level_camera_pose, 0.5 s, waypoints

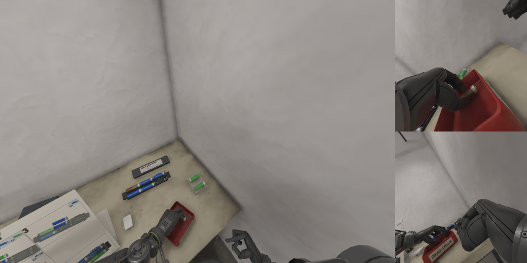R 111 618 96, -98 8 16, 12 -34 93, 0, tips 17 37 68, 15 37 103, 5 36 63, -8 34 56, -19 33 50. L -83 674 181, 23 88 41, -50 47 -73, 15, tips 13 -29 104, 19 -56 105, 5 -57 105, -9 -36 47, -18 -35 42. Base. Camera 702, 0 66 75, 100 0 0
R528654274402508516512466593000t500500500i500500500m500500500r500500500l500500500 L479669295523588541450547427015t500500500i500500500m500500500r500500500l500500500 B500500500

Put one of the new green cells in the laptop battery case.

R528655274402508516512466593000t500501500i500501500l500499501 L484656295524587543463549421022t500507500i500499500r500502505l501502506
